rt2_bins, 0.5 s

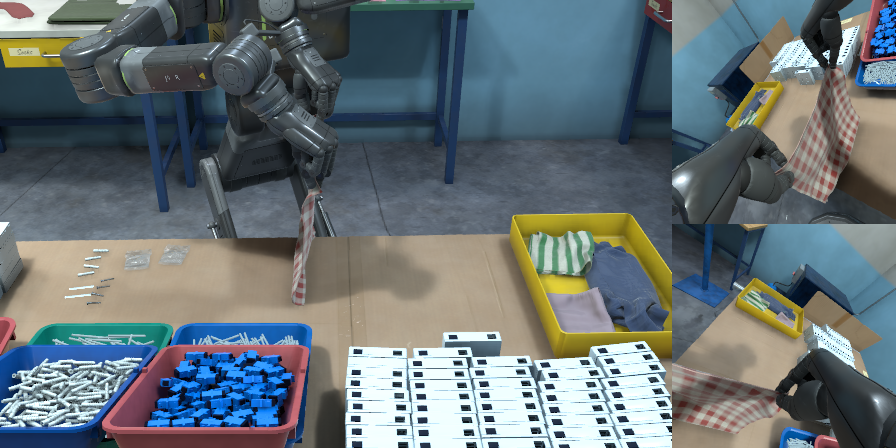R 550 -169 252, -5 -1 -100, 59 81 -4, 0, tips 12 44 124, 19 53 126, 6 45 63, -10 43 56, -22 42 51. L 336 -76 250, -1 -9 -100, -89 -46 4, 0, tips 15 -40 123, 16 -54 124, 7 -45 63, -10 -43 56, -22 -42 51. Base. Camera 1482 -571 808, -76 36 -53, 43 90 -1

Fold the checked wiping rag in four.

0 141 158 98 118 135 128 255 128 128 128 128 128 128 128 128 128 128 128 128 128 128 128 141 158 97 123 137 135 255 128 128 128 128 128 128 128 128 128 128 128 128 128 128 128 128 128 128
